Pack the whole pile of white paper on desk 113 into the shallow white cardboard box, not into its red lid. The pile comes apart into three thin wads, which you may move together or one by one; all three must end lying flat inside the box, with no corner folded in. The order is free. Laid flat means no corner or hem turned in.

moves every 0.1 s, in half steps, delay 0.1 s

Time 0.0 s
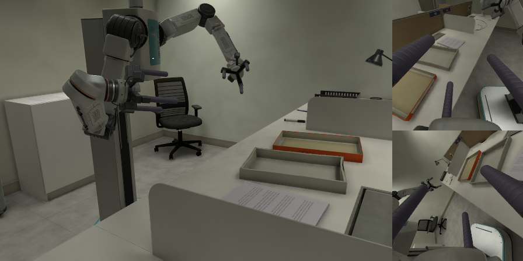C516 R477537484586516547545515412116e403572538 L549540609490522403402479506116e516455727

R498498501 L498498501
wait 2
R499496498
R499496496499502498500
R499494496499504498500
R499494496499504498500
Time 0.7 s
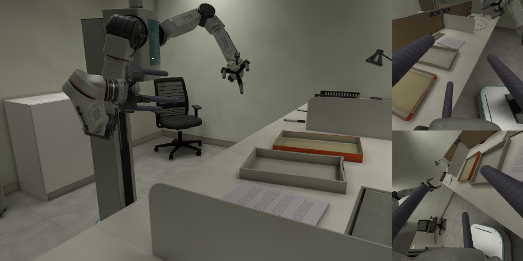C516 R477536483587516546544514411116e404573538 L549540609490522403402479506116e516455726

R500492493499504498500
R500490493498504497500
R500490490498506497500
R500490490498506497500
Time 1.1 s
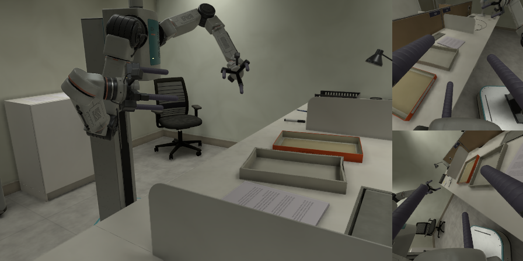C516 R477534481589515543541512410116e406573538 L549540609490522403402479506116e516455726

R501488487498506497500e523506498
R500486486499508496500
R501486484499508496500
R501484484498510497500
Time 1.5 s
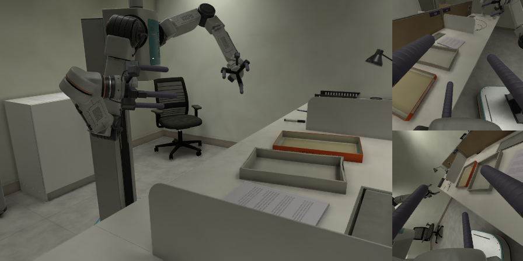C516 R478532478592513538537510408116e410574537 L549540609490522403402479506116e516455726

R500482483497510495500
R497482482498510494500e530506498
R498482480498512494500e536506499
R498482480498512494500e536506499
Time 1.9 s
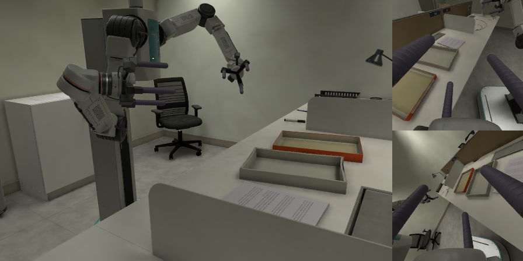C516 R478528474595510530529507405116e416575537 L549540609490522403402479506116e516455726

R498480480500512493500
R497478478500514493500
R494478477500516493500
R493478476499516491500e540502498
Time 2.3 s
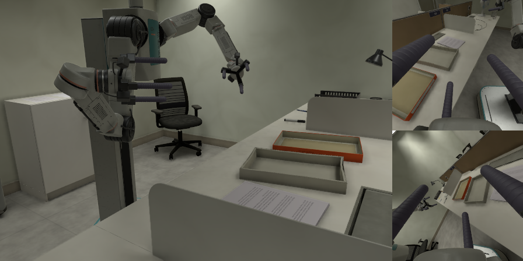C516 R477524469598505520519505402116e423576536 L549540609490522403402479506116e516455726

R492478474499516491500e544502496
R490478473501516492500e544500496
R489478474503516490500e544498496
R486478473502518489500e545498498
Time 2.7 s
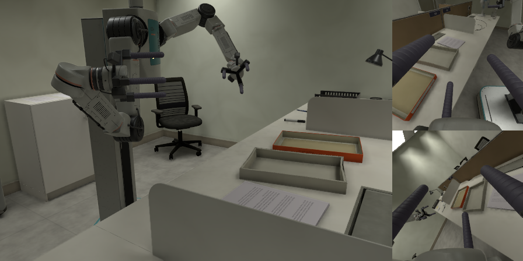C516 R475519462600497506506505400116e433576535 L549540609490522403402479506116e516455727

R484478474502518489500e545498498
R483478473503518490500e547496497
R482480471505518489500e549494497
R479482473505520487500e550492499
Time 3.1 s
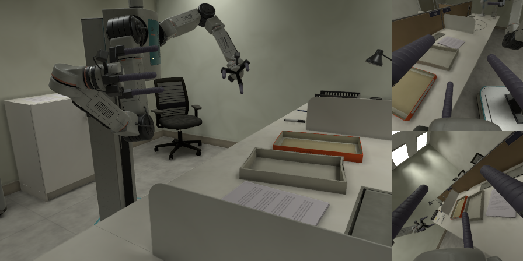C516 R472515456599490493494508400116e443575535 L549540609490522403402479506116e515455726

R476484473506520488500e552492500
R476484473506520488500e552488497
R474486474507520485500e555486498
R472490474510520486500e555486498
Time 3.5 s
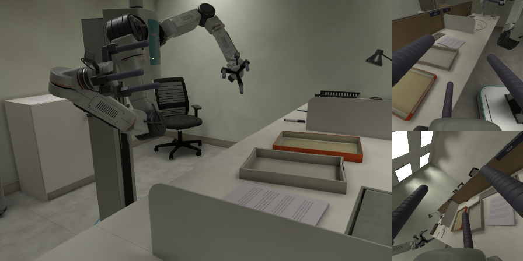C516 R467512450596481478480514403116e454573534 L549540609490522403402479506116e515455727

R472490474510520486500e554482496
R470492475510520486500e555480498
R468498476511520485500e556478500
R468500479513520484500e556476500
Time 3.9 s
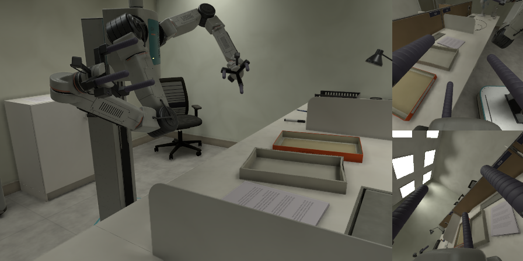C516 R460511444587472460466526410116e466568533 L549540609490522403402479506116e516455727

R468502479513520484500e556474500
R468506479515520482500e556472500
R469510480515520482500e556470500
R468514483515520482500e555466498
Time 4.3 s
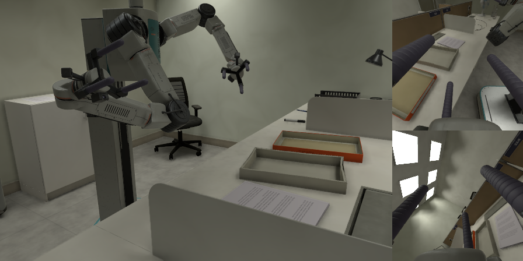C516 R453513439576467444458541419116e477562533 L549540609490522403402479506116e515455727

R470518485516518481500e555464498
R471520486518518480500e553460499
R472524488519518482500e552458500
R476528490521516481500e550456499
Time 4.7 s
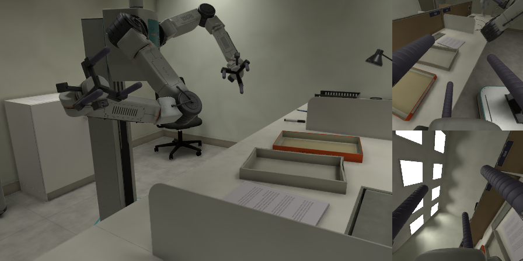C516 R448518436564465431455555430116e489554532 L549540609490522403402479506116e515455727

R477532492521516481500e550454499
R481534494521516481500e548452498
R485538496519514479500e546450499
R488540496521514478500e545446498
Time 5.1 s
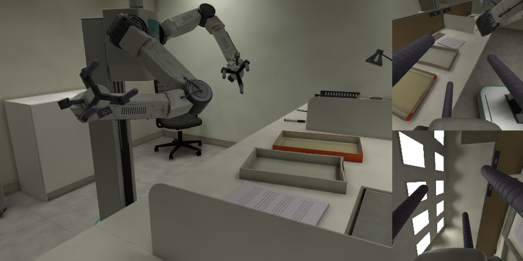C516 R444526435550468419458572445116e499544531 L549540609490522403402479506116e515455727

R489540498522514479500e542444497
R493542500522512479500e539444497
R498544501522512479500e537442496
R501546502522512479500e535438495
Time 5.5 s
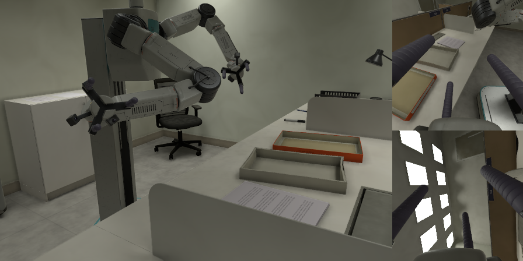C516 R443537435535476409468588464116e507532530 L549540609490522403402479506116e515455727

R504544502522512479500e531436492
R508544504522510479500e529436492
R512546504524510478500e526434492
R516546506524508478500e523434491
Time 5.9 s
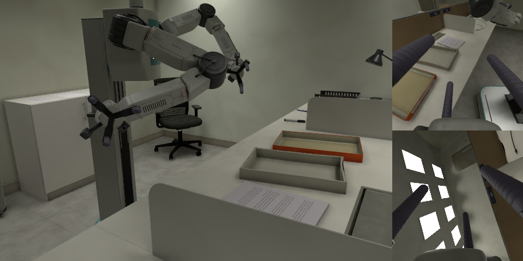C516 R445546436525486404479596480116e514518528 L549540609490522403402479506116e515455727

R520544508524508478500
R522542507524508478500
R525542507523508477500
R526540506522508475500
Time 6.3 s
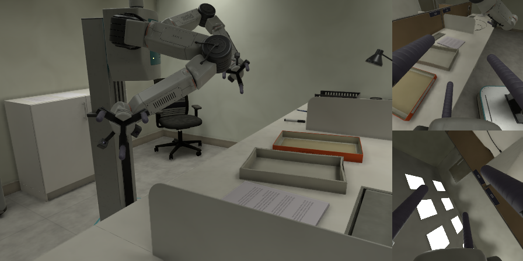C516 R451556437518499402495600498116e517504525 L549540609490522403402479506116e515455727

R528538505522508472500
R528538505524508471500
R528536505522510469500
R527534503523510467500
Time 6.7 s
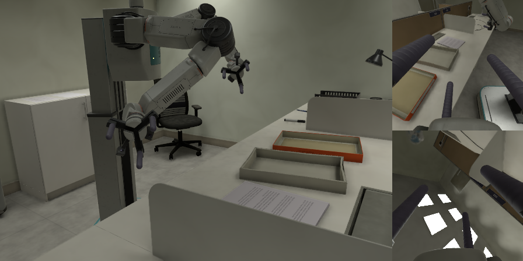C516 R457564438512512402518597514116e517489520 L549540609490522403402479506116e515455727

R524532500522512465500e487436468
R524532500522514462500e484436467
R526530499523516459500e477438465
R525528497522516458500e476438463
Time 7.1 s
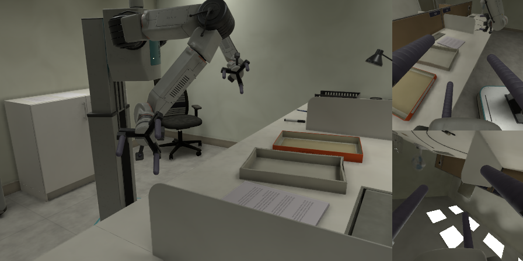C516 R464572438507527404551582527116e514476512 L549540609490522403402479506116e515455727

R525528497522518458500e471444462
R525528497522518458500e466446458
R528528498520518456500e462450456
R529524499519520457500e461454459
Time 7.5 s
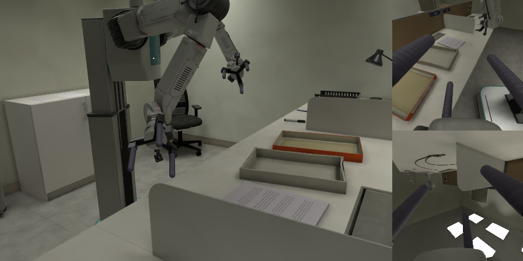C516 R470578437505538408575559529116e506465503 L549540609490522403402479506116e515455727

R530522501520520459500e458458461
R533522501522520458500e457460464
R536520502520518459500e459464466
R538518505520518462500e456468465
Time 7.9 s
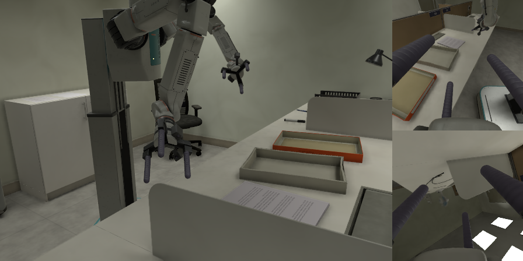C516 R478584438506552415595524521116e497456495 L549540609490522403402479506116e515455727

R539516507520518462500e455472468
R542514507520518462500e456474470
R543512509521516463500e458476471
R545508512521516463500e457480474
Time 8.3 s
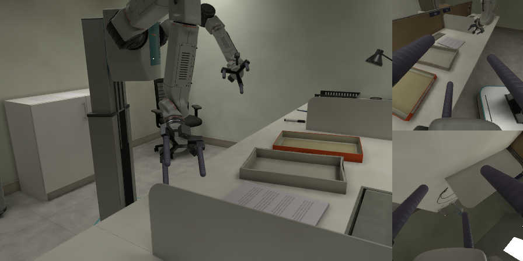C516 R487587439510561421599497510116e487450488 L549540609490522403402479506116e515455727

R546506514520514466500e458484476
R548504515519514467500e459486477
R552502517519512467500e462490478
R553500519520512469500e463492479
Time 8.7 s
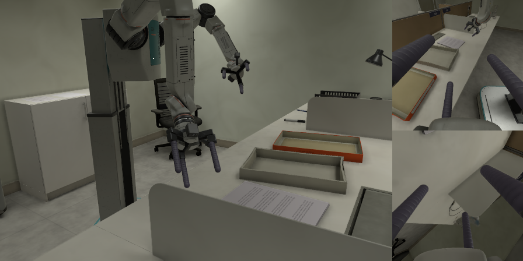C516 R498588442518568429596472497116e478447483 L549540609490522403402479506116e515455727

R554496521521512471500e465492481
R554494521519510472500e466494483
R553492524519508472500e470496485
R552490525518508473500e474498487
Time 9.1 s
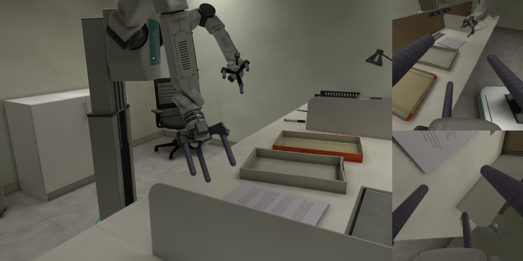C516 R510588447528573438587453483116e471445479 L549540609490522403402479506116e515455727

R551486523517506476500e474498487
R549484524517506476500e474500487
R548482523517506478500e476500490
R544482520515504480500e479502491
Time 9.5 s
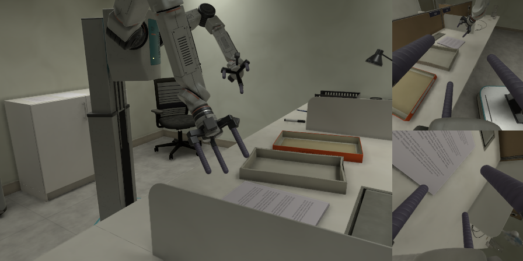C516 R521585452538575446576441472116e465445476 L549540609490522403402479506116e515455727

R541482520513504481500e481502491
R537482521513504484500e484502492
R534482520512502486500e485502493
R529482516511502488500e488502494
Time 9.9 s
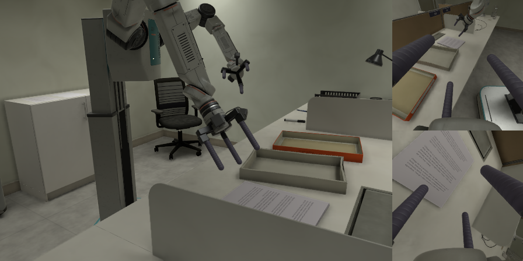C516 R530581456546575452567435464116e460444475 L549540609490522403402479506116e515455727

R526484516509502489500e488504494
R525484514509502489500e492504496
R521486512507502490500e495506496
R517486510506500491500e495504496
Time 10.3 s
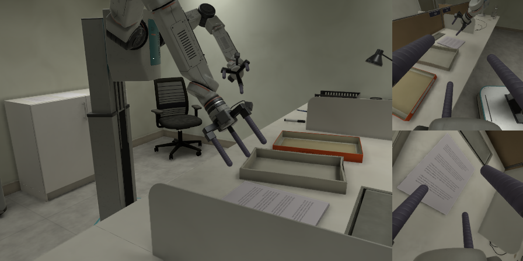C516 R536579459551574456561433458116e458445473 L549540609490522403402479506116e515455727

R511488509505500494500e496502498
R507492507504500495500
R505494504
R501496502
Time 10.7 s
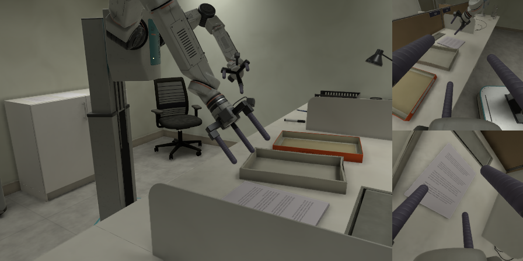C516 R538577460554573459558432456116e456445473 L549540609490522403402479506116e515455727

R500496503
hold
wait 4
R497496502
hold
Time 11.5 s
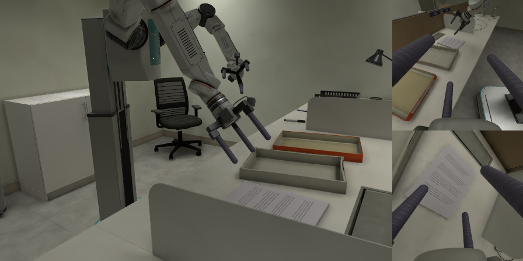C516 R539577460554573459559432456116e456445473 L549540609490522403402479506116e515455727

hold
R498496501
hold
R498498501
R502508499
R505522497
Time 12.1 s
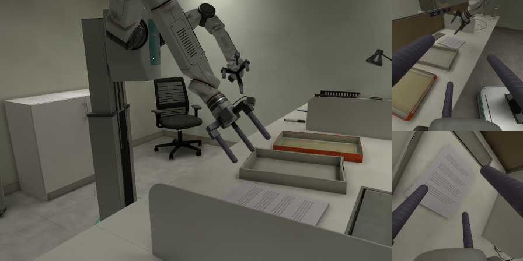C516 R539577460554573459559432456116e457446473 L549540609490522403402479506116e515455727

R509538491
R514548488
R515554490502502499500
R516554491
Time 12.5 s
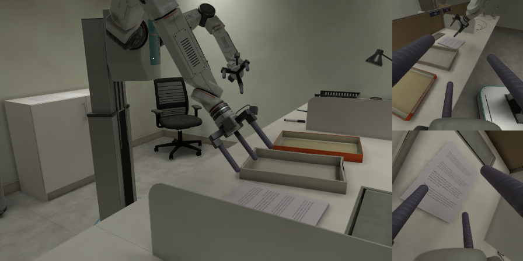C516 R542588458554573458558432455116e461456470 L549540609490522403402479506116e515455727

R515554490
R515552490
R513550491
R510546493
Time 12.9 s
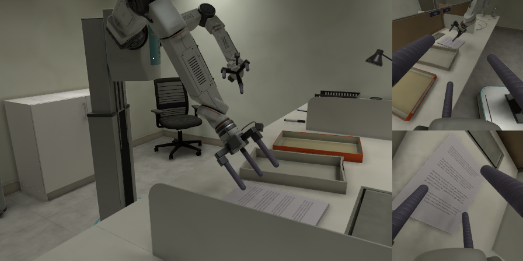C516 R546601455554573458558432455116e466467469 L549540609490522403402479506116e515455727

R505536497
R503526500
R500518503
R497512502
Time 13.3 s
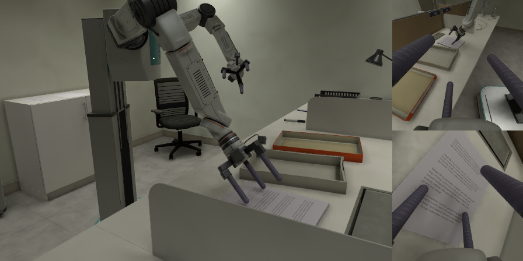C516 R547608454554573459558432455116e469473469 L549540609490522403402479506116e515455727

R498504501
hold
hold
R490502507
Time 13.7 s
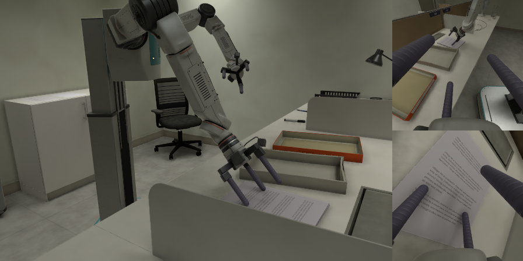C516 R547608454554573458558432455116e469474469 L549540609490522403402479506116e515455727

R477502516499498498500
R456502528
R437502542499500498500
R425502550498500497500
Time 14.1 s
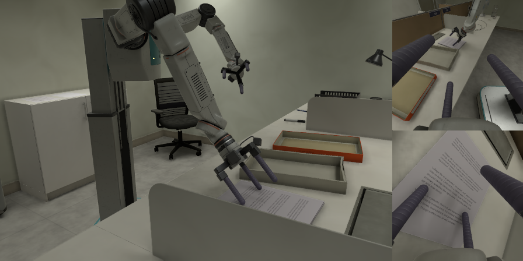C516 R539608460555572458557431456116e465474467 L549540609490522403402479506116e515455727

R420502554498498497500
R420502554498498497500
R420502554
R419502555498500497500
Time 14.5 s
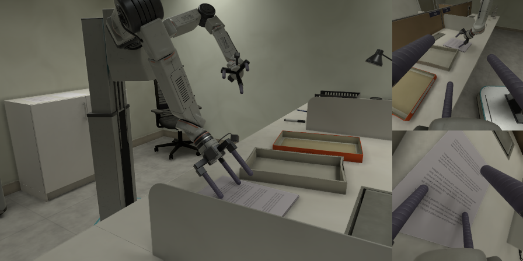C516 R525608470558570457556428458116e458476464 L549540609490522403402479506116e515455727

R419502555498498497500
R419502555498498497500
R420502554
R419502555499500498500
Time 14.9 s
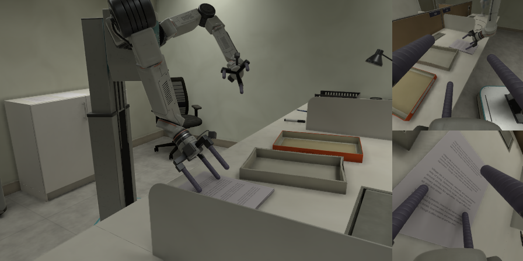C516 R508608482560567456554426461116e455480463 L549540609490522403402479506116e515455727

R420502554498500497500
R424502551498498497500
R432502546
R450504533499500498500
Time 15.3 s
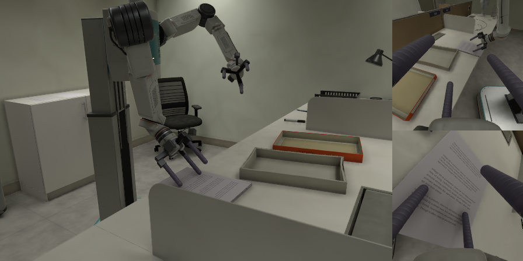C516 R493607493562565456553424462116e455488463 L549540609490522403402479506116e515455727

R468504520
R481504511
hold
R496504501
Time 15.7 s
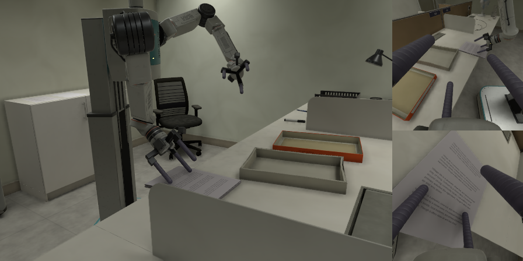C516 R487607497563564455552423463116e455491463 L549540609490522403402479506116e516455727

hold
R496502501
R494494502
R491486504500500500500
R479484512497500495500e512510504
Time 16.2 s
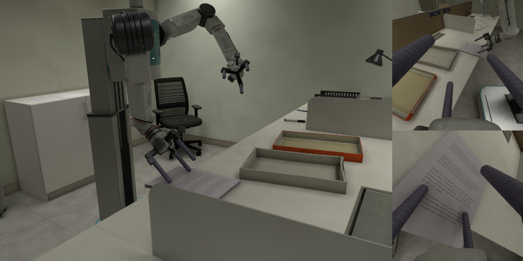C516 R486606497562564455552423463116e454490463 L549540609490522403402479506116e515455727

R471486521493500490500e522538511
R467488526492500489500e521550512
R464492525492500489500e515554511
R465496523492498489500e506558513
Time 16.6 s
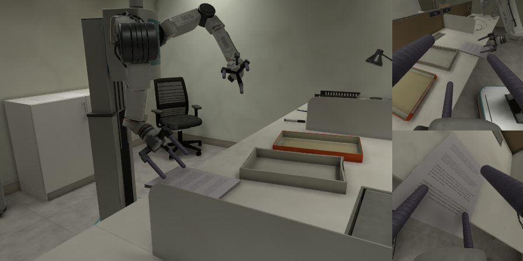C516 R479604502567557452546418467116e458500465 L549540609490522403402479506116e515455727

R466496524492498489500
R466498524493500490500
R463506524494502492500
R462514527495500493500
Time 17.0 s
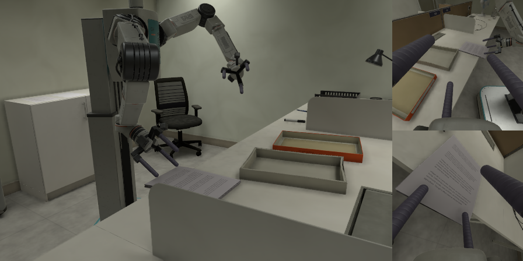C516 R471605508571548449539413472116e456513468 L549540609490522403402479506116e515455727

R464518525
R469530522499500498500e475548513
R479544515e473544514
R500548500e488526511
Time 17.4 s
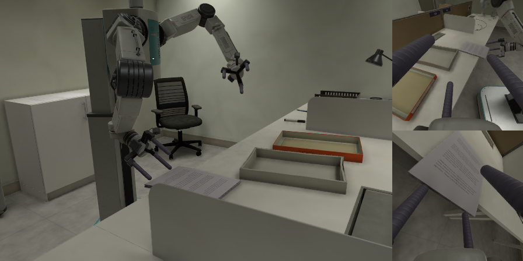C516 R466611512572547448538412473116e450525471 L549540609490522403402479506116e515455727

R520542486e506506505
R534534476e520492501
R539524472501500502489
R534512476
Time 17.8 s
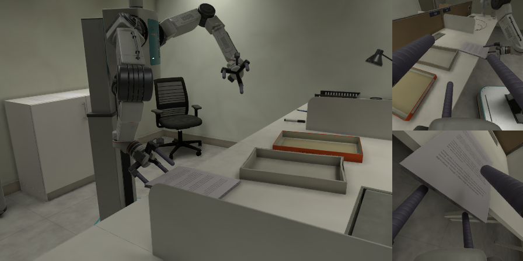C516 R474620506572547448538412473105e453524472 L549540609490522403402479506116e515455726

R525502483500500500463
R513488491
R502476499500500500460
R494476502500500500466
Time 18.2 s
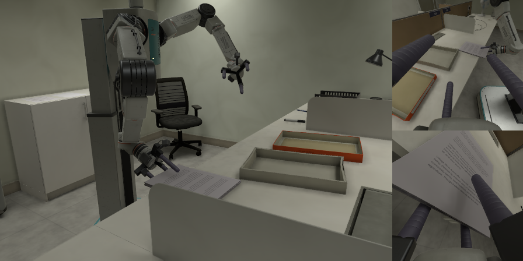C516 R476617504572547448538412473060e453520470 L549540609490522403402479506116e515455727

R495482503500500500460
R495486503500500500473
R497488502500500500487
R498490501
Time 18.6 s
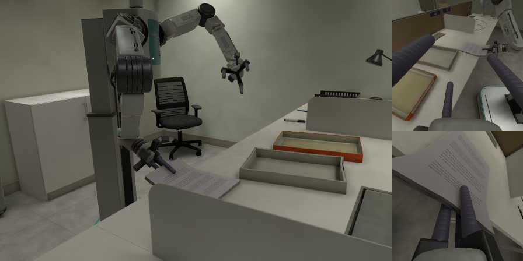C516 R475614505572547449539412473018e452518469 L549540609490522403402479506116e515455727

R500490500
R500490500
R500490500500500500506
R500490500
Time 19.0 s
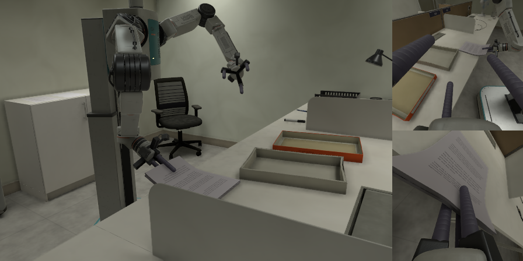C516 R476612504571547448539412473018e451517468 L549540609490522403402479506116e515455727

R500492500
hold
hold
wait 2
R508492494
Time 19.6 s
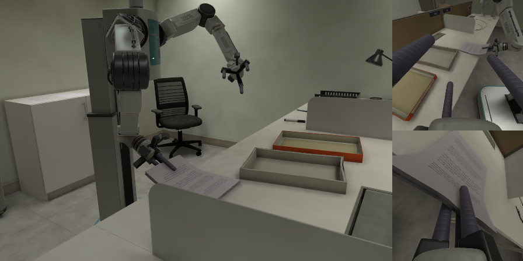C516 R476612504571547448539412473018e450516468 L549540609490522403402479506116e515455727

R521484485
R539472472
R556462461
R564456455
